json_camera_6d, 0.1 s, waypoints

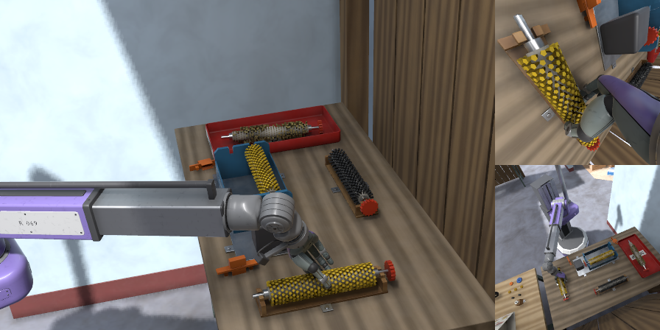R 166 255 1526, 65 75 10, -12 -2 99, 48, tips 15 17 122, 21 80 123, 4 80 123, -12 75 120, -27 77 107. Base. Camera 1042, -8 -86 -50
{"arm": {"position": [0.166, 0.255, 1.526], "rotation": [-0.747, 0.660, -0.080, -0.125, -0.021, 0.992], "gripper": 0.048, "thumb": [0.015, 0.017, 0.122], "index": [0.021, 0.080, 0.123], "middle": [0.004, 0.080, 0.123], "ring": [-0.012, 0.075, 0.120], "little": [-0.027, 0.077, 0.107]}, "base": [0.000, 0.000, 0.000]}

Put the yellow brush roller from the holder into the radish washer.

{"arm": {"position": [0.164, 0.235, 1.513], "rotation": [-0.748, 0.659, -0.079, -0.124, -0.022, 0.992], "gripper": 0.033, "thumb": [0.017, 0.043, 0.114], "index": [0.021, 0.064, 0.121], "middle": [0.004, 0.070, 0.121], "ring": [-0.012, 0.070, 0.119], "little": [-0.027, 0.076, 0.108]}, "base": [0.000, 0.000, 0.000]}
